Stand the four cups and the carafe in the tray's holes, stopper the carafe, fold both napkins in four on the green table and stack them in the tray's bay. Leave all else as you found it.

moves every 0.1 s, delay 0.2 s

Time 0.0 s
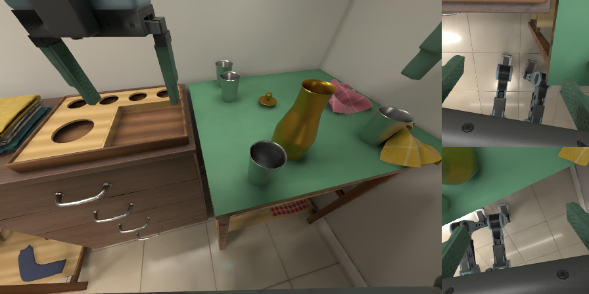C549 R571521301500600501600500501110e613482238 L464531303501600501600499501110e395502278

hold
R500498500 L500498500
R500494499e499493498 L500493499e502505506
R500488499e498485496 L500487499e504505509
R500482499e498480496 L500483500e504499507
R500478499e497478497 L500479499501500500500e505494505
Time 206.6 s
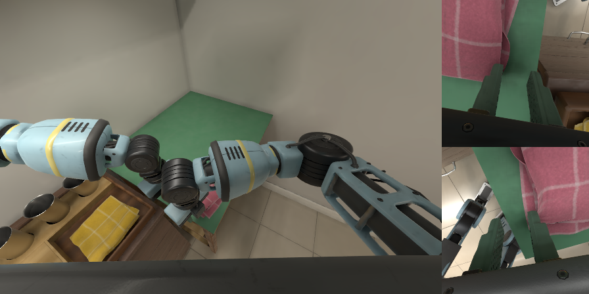C549 R475620291500600500560500580043e552565303 L455620306509599494440501420043e382538287

R530470511 L514469523504500506500
R523480508 L511479517503500505500
R511490504 L505489509
hold
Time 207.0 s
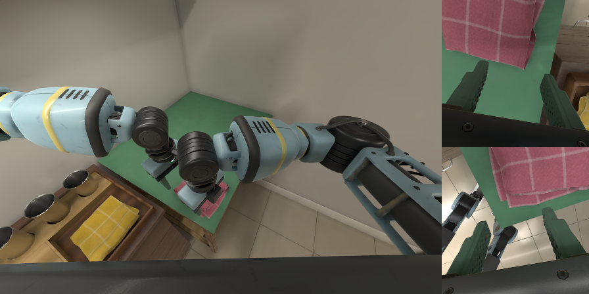C549 R487607295500600500560500580060e563558305 L460607315501600499440500420060e390529291

R500500500
hold
R501501502 L501502502
R505509512500499500500 L507510509500499500500
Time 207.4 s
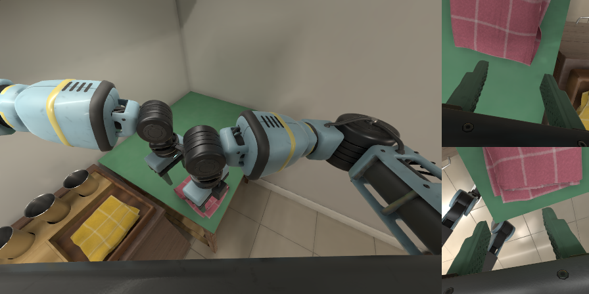C549 R488606295500600500560500580060e564557305 L461606315500600500440500420060e391528292

R509518523500497500497 L515519517500497500497
R513526533500496500500 L522526524500496500500
R516529538500496500500 L525530527501495500500
R514528533500496500500 L522529523501496500500e530517514
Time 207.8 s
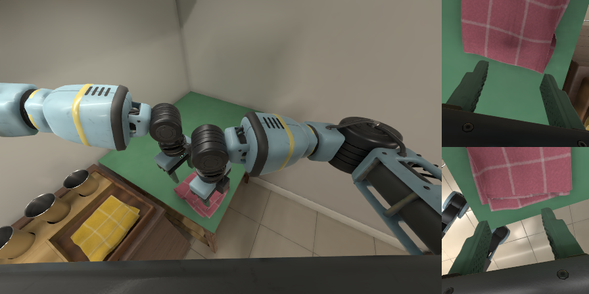C549 R491613304500600500557500582057e568560304 L467613322500600499443499418057e399533296

R510525525500497500500 L515525516500497500500
R506521515500498501500 L509520509
R503518507500499501500 L504518505
R501517503e500505498 L502517502500500501500
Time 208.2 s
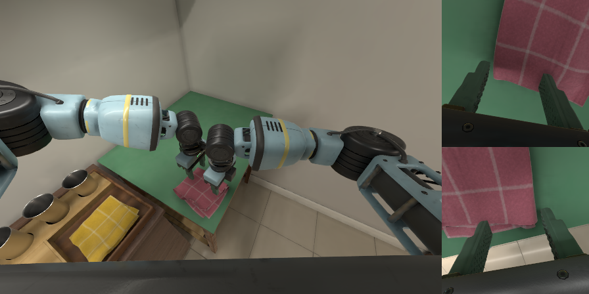C549 R496624315500600499553501585057e572565302 L474624329500600499447499415057e409540301

R500516501 L501516500
R500510500 L500509500
L499504499
R500504500499500500500
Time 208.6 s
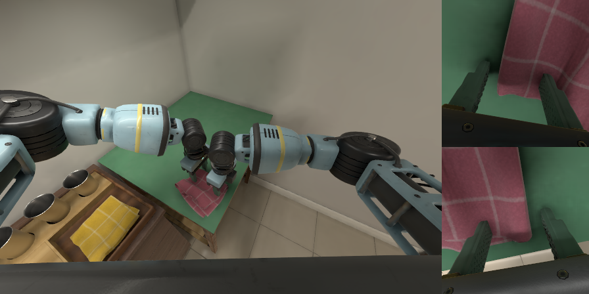C549 R496630317499600499553501585057e572567302 L475630330499600499447498415057e411544302

hold
hold
R498503497501500500485 L498503497500500500485
R497503494501500500471 L496503494500500500471
